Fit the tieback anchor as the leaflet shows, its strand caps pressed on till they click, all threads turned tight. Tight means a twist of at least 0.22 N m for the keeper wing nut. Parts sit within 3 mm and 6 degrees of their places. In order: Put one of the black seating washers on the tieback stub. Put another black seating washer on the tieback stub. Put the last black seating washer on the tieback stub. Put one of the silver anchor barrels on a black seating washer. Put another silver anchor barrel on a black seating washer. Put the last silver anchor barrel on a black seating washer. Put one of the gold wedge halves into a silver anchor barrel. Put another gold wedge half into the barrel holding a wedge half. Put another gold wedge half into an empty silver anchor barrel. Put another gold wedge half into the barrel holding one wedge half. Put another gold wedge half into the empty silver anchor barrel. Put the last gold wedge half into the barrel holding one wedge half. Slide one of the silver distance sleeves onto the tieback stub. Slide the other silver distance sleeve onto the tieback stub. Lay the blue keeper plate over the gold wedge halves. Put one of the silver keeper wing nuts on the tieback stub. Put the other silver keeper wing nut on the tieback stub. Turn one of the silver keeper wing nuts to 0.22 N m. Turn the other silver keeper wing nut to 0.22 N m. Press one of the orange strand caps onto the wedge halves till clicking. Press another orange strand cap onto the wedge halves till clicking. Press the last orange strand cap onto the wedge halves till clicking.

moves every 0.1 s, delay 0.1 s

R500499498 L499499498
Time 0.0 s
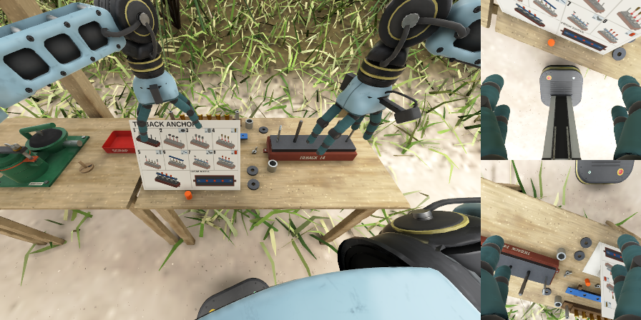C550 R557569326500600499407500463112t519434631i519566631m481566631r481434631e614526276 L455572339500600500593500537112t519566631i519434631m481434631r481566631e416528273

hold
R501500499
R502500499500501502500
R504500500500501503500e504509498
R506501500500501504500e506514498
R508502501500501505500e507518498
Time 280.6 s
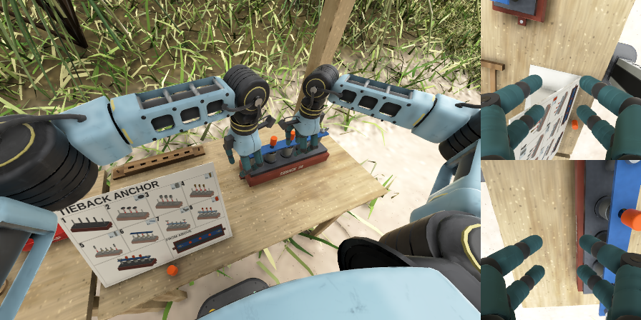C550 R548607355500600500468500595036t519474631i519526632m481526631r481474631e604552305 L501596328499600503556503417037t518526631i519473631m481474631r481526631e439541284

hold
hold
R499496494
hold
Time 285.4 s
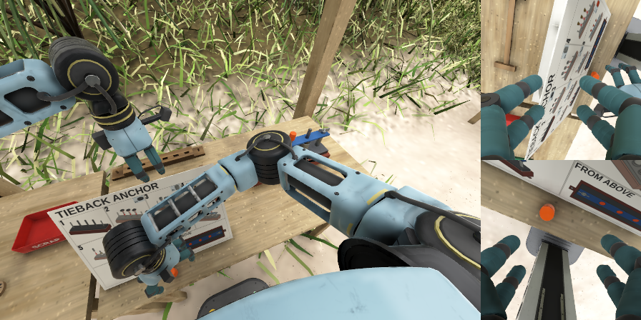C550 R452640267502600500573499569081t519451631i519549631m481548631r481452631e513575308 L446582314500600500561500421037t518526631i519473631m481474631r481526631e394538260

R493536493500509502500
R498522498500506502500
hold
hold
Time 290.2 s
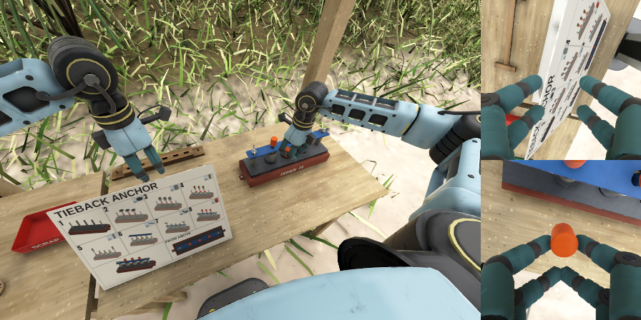C550 R550617359499600500580501560018t519486630i519520632m481505627r481494627e603555304 L445582314500600500561500421037t518526631i519473631m481474631r481526631e393538259

R561489553t500518492
R560489552
R556489549
R548490542
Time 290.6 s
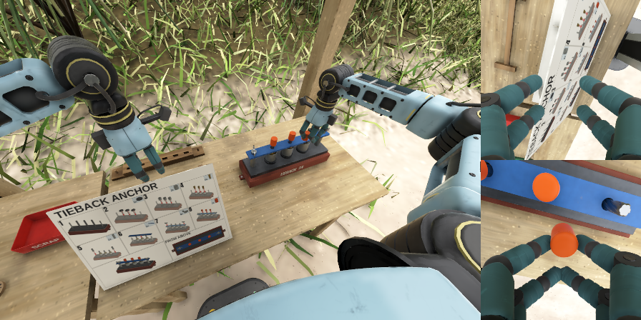C550 R570613377499600499580501560018t519486631i519520632m481505627r481494627e601553307 L445582314500600500561500421037t518526631i519473631m481474631r481526631e393538259

R532493528
R517496513
hold
hold
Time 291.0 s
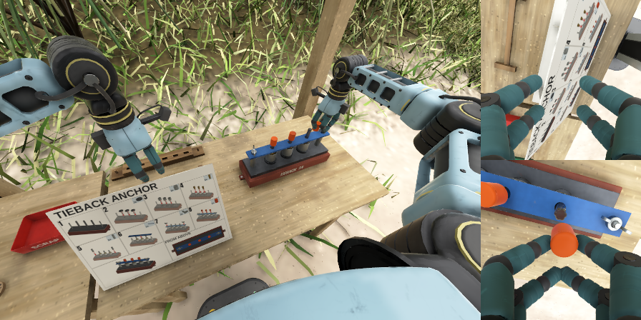C550 R578612384499600500580501560018t519486631i519520632m481505627r481494627e597553309 L445582314500600500561500421037t518526631i519473631m481474631r481526631e393538259

R500499499501500499500
Ri500467483
R495500503501500498500t500524488i500460475m500476484r500524484
R487501508503500497500t500525487i500458473m500474482r500526482
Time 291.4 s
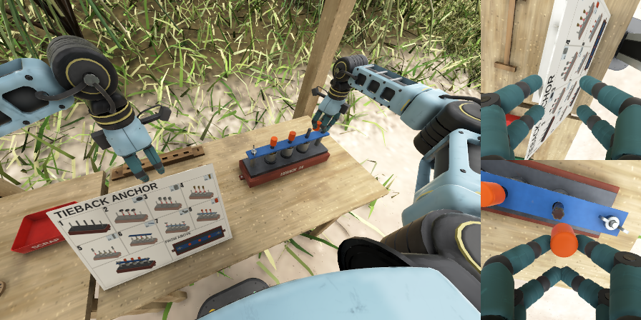C550 R578612385500600501580500560017t519486631i519519632m481505627r481495627e597553310 L445582314500600500561500421037t518526631i519473631m481474631r481526631e393538259

R484501510504500497500
R488502507
R494502502
R499503499
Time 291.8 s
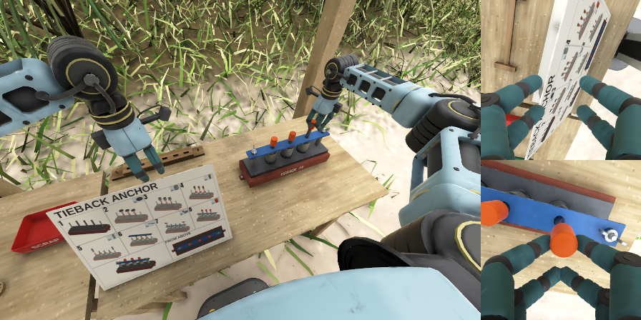C550 R575613388503600504580496560017t519486630i519519631m481504627r481495627e595553312 L445582314500600500561500421037t518526631i519473631m481474631r481526631e393538259

R500504498
R500506498
R499510499
R499515499
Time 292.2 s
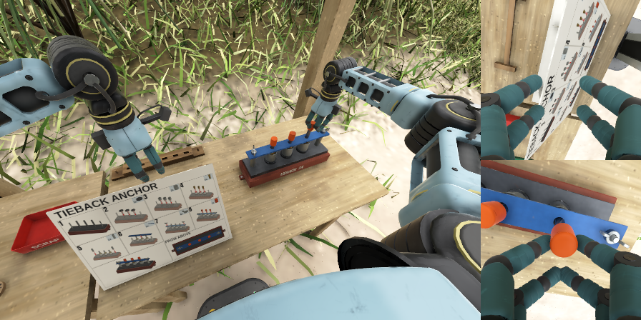C550 R574615388503600504580496560017t519486630i519519631m481504627r481495627e594554312 L445582314500600500561500421037t518526631i519473631m481474631r481526631e393538259

R499517498
R499517498
R500515498
R500514499
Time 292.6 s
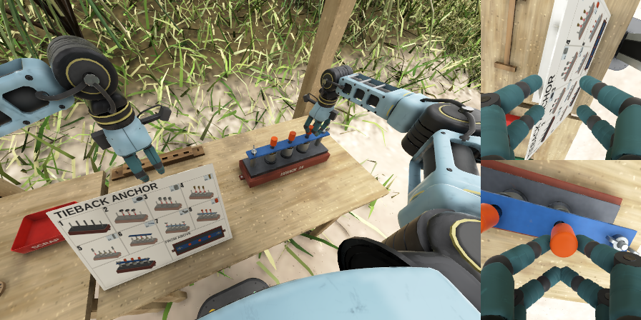C550 R574621388503600504580496560017t519486630i519519631m481504627r481495627e594556312 L445582314500600500561500421037t518526631i519473631m481474631r481526631e393538259

R500512499
R500513499
R500513499t499526486i500459475
hold
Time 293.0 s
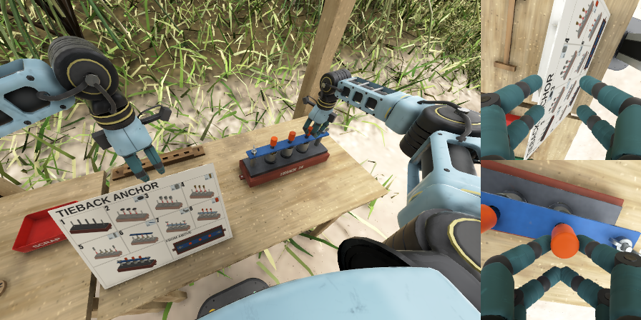C550 R575622389502600506580495560017t519487630i519520631m481504627r481495627e594557314 L445582315500600501561500421037t518526631i519473631m481474631r481526631e393538261

R501512500
hold
hold
hold
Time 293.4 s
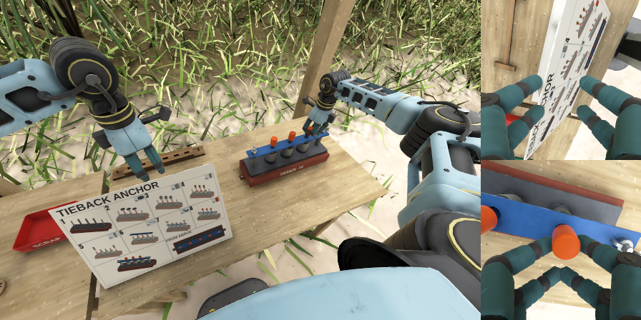C550 R574622390502600506580495560017t518488629i519521631m481504627r481495627e594557314 L445582315500600501561500421037t518526631i519473631m481474631r481526631e393538261

R502504500t501522489i500460478m500477485r500523485
R502498500t501521490i500462480m500479486r500521486
R501496500t500520491i500463481m500480488r500520488
R501495500t500520491i500465482m500481488r500519488
Rt500520491i500466483m500482489r500518489
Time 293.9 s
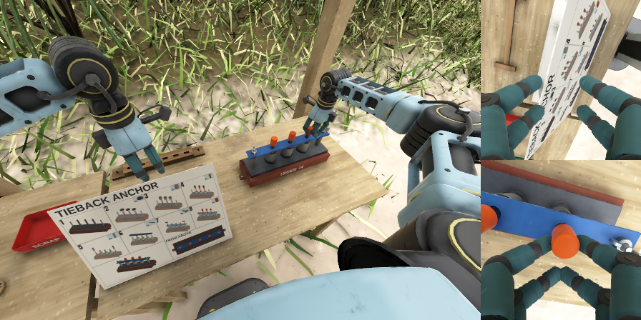C550 R574621388502600505580495560017t518487630i519520631m481505627r481494627e594556313 L445582315500600500561500421037t518526631i519473631m481474631r481526631e393538260

Ri500467484
Ri500468485m500483490r500517490
R500497499t500520491
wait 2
R500499499t500510496i500483494m500491496r500509496
R500500499t500501500i500501500m500500499r500500499
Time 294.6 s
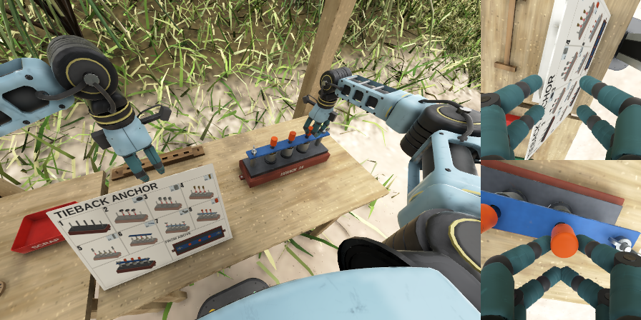C550 R574621388503600504580496560018t518486630i519520632m481505628r481494628e594556312 L445582314500600500561500421037t518526631i519473631m481474631r481526631e393538259

Rt500498500i500502500m500502500r500498500
R500498498t500496500i500504500m500504500r500496500
R501485495t500490500i500509499m500513502r500487502
R503470490t500475500i500520499m500527503r500474503
R506457477499500501500t500475500i500520499m500531503r500470503
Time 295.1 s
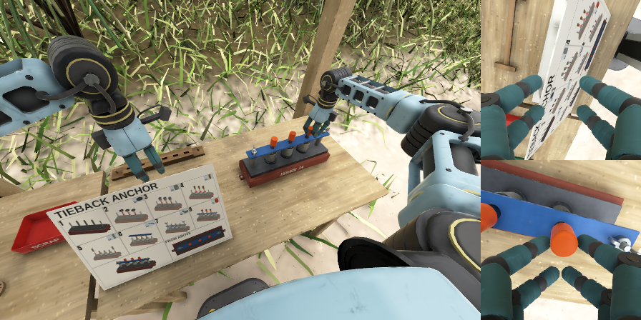C550 R575619387503600504580496560033t518478631i519527632m481514629r481486629e596555311 L445582314500600500561500421037t518526631i519473631m481474631r481526631e393538259

R509452464498500501500t500483500i500513500m500524502r500476502
R511452457497500501500t500494500i500506500m500514500r500486500
R511456458497500501500m500507500
R509464465497500501500
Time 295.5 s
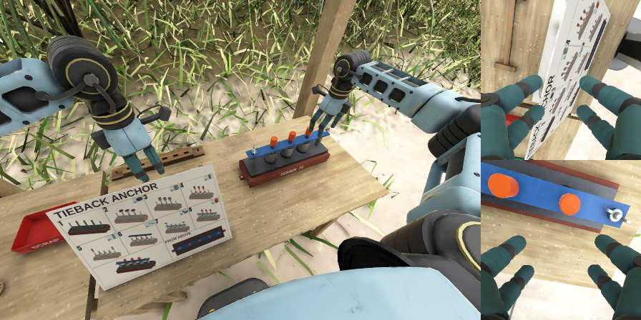C550 R578603377502600503580497560070t518457631i519543632m481541631r481459631e605551302 L445582314500600500561500421037t518526631i519473631m481474631r481526631e393538259

R507473473
R504483483498500501500r500499500
hold
hold
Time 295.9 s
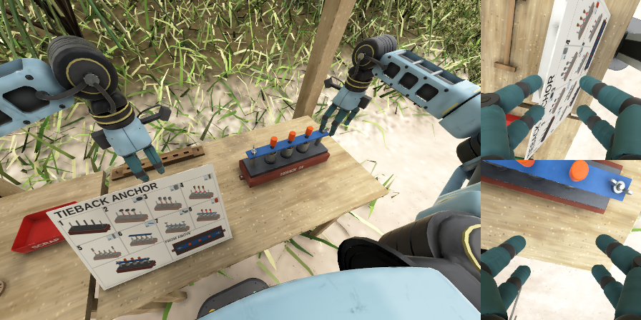C550 R580595369501600501580499560070t518457631i519543632m481543631r481457631e608551297 L445582314500600500561500421037t518526631i519473631m481474631r481526631e393538259

hold
R499499498
hold
hold
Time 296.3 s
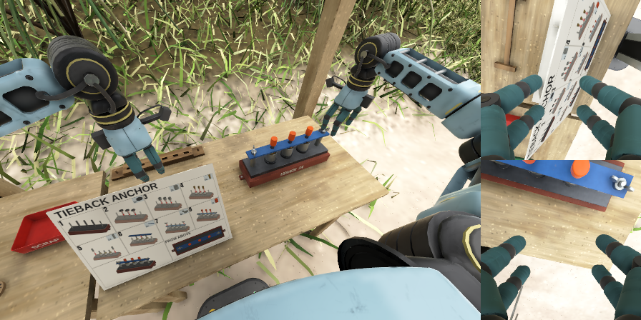C550 R580595368500600500580500560070t518457631i519543632m481543631r481457631e608550297 L445582314500600500561500421037t518526631i519473631m481474631r481526631e393538259

hold
hold
hold
hold
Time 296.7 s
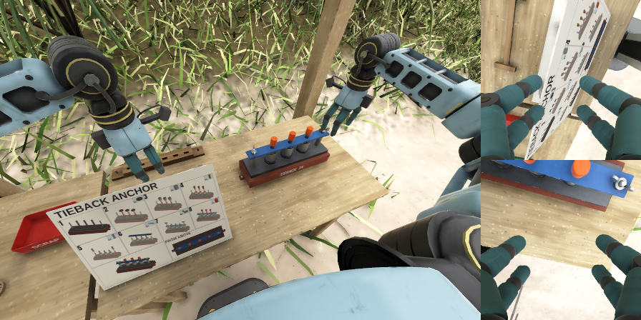C550 R580595368500600500580500560070t518457631i519543632m481543631r481457631e608550297 L445582314500600500561500421037t518526631i519473631m481474631r481526631e393538259

done
